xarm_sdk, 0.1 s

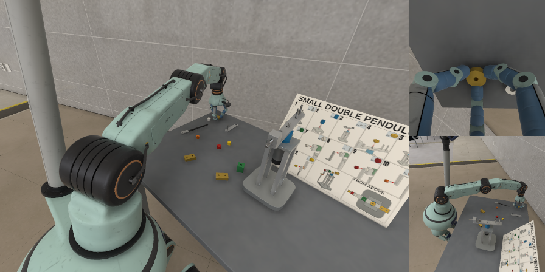R 658 276 17, 14 0 -99, -77 63 -10, 22, tips 0 -20 147, 16 9 146, -16 10 147. Base. Camera -110 -336 529, 61 56 -56, 70 -72 4
arm.set_servo_cartesian([658.1, 275.8, 17.1, -174.0, 5.1, -128.7])
arm.set_gripper_position(132)
arm.move_thumb(0.0, -19.7, 146.6)
arm.move_index(16.0, 8.9, 146.3)
arm.move_middle(-16.4, 9.8, 146.8)
base.move(0.0, 0.0, 0.0)

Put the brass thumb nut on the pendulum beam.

arm.set_servo_cartesian([658.8, 273.7, 40.1, -173.9, 5.2, -128.7])
arm.set_gripper_position(43)
arm.move_thumb(0.0, -12.3, 142.7)
arm.move_index(7.0, 4.2, 141.5)
arm.move_middle(-6.4, 2.8, 141.8)
base.move(-0.1, 0.0, 0.0)
